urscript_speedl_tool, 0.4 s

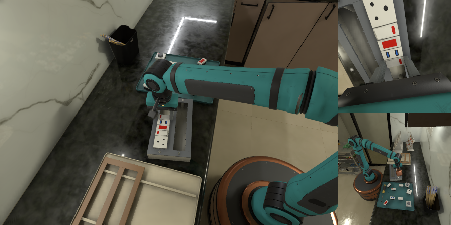R -38 628 417, 0 100 0, -99 0 11, 49. Base. Camera 692, -2 82 57, 100 3 0

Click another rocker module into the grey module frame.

speedl(in_tool([0.000, 0.000, 0.000, 0.00, 0.00, 0.00]), a=5)
rq_move(112)
set_base([0.000, 0.000, 0.000])
